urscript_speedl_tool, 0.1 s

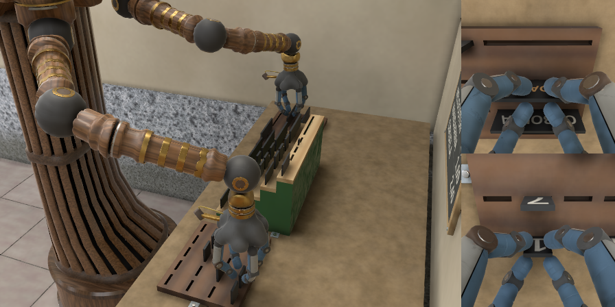R 16 821 824, 0 100 0, 92 0 40, 27, tips 0 -23 179, 23 0 179, 0 24 179, -24 0 179. L 243 819 1730, 7 100 -3, -40 5 92, 27, tips 0 24 179, 24 0 179, 0 -23 178, -24 0 179. Base. Camera 880, -1 51 86, 100 1 0

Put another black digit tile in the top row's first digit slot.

speedl(in_tool([-0.008, 0.002, 0.002, 0.00, 0.00, 0.00]), a=5) # right
rq_move(231) # right
set_thumb([0.000, 0.000, 0.000]) # right
set_index([-0.015, 0.000, 0.001]) # right
set_middle([0.000, 0.000, 0.000]) # right
set_ring([0.000, 0.000, 0.000]) # right
speedl(in_tool([0.000, 0.000, 0.000, 0.00, 0.00, 0.00]), a=5) # left
rq_move(219) # left
set_thumb([0.000, 0.000, 0.000]) # left
set_index([0.000, 0.000, 0.000]) # left
set_middle([0.000, 0.000, 0.000]) # left
set_ring([0.000, 0.000, 0.000]) # left
set_base([0.000, 0.000, 0.00])
